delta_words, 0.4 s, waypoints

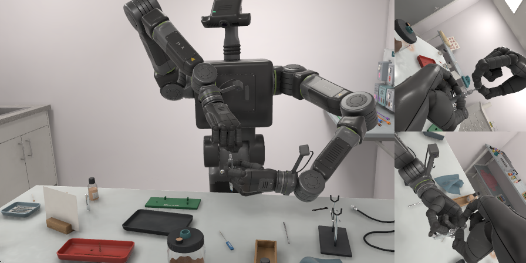R 74 295 927, 0 100 -1, 44 -1 -90, 0, tips 18 37 106, 20 53 108, 7 45 63, -10 42 56, -22 41 51. L 70 326 939, -70 -21 68, 70 -2 72, 0, tips 18 -36 106, 19 -55 108, 7 -45 62, -11 -43 55, -23 -42 51. Base. Camera 502, -1 24 97, 100 4 0

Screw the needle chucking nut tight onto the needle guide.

R away 2 tipnear 1 cw 33 tipleft 1t501505498i500495497m500500500r500500500l501499501 L up 1 away 1 tipaway 0t503480488i505521482m500500499r501500500l501500499 B500500501
